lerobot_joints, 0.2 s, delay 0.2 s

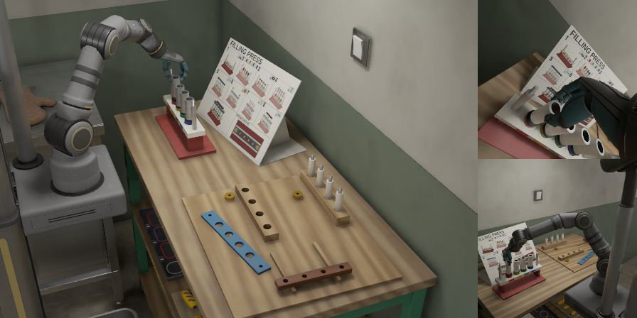R joints -30 28 26 86 -54 55 85, 463 358 185, 2 3 -100, 100 -9 2, 23, tips 12 20 105, 18 55 106, 4 56 106. Torso joints 581. Base. Camera -38 -1507 1085, 31 78 -54, 93 -37 0
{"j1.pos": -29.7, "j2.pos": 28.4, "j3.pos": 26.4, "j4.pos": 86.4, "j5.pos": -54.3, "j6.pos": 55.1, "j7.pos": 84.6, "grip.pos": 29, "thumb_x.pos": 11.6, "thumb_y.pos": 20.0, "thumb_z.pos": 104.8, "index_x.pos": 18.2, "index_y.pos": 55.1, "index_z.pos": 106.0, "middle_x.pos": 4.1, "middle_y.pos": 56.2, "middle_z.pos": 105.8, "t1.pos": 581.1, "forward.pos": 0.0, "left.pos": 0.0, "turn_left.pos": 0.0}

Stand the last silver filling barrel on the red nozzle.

{"j1.pos": -30.0, "j2.pos": 29.0, "j3.pos": 25.9, "j4.pos": 87.1, "j5.pos": -55.0, "j6.pos": 54.3, "j7.pos": 85.8, "grip.pos": 10, "thumb_x.pos": 12.7, "thumb_y.pos": 32.9, "thumb_z.pos": 101.9, "index_x.pos": 17.2, "index_y.pos": 44.2, "index_z.pos": 103.0, "middle_x.pos": 4.1, "middle_y.pos": 52.3, "middle_z.pos": 103.9, "t1.pos": 581.1, "forward.pos": -0.1, "left.pos": 0.1, "turn_left.pos": 0.0}
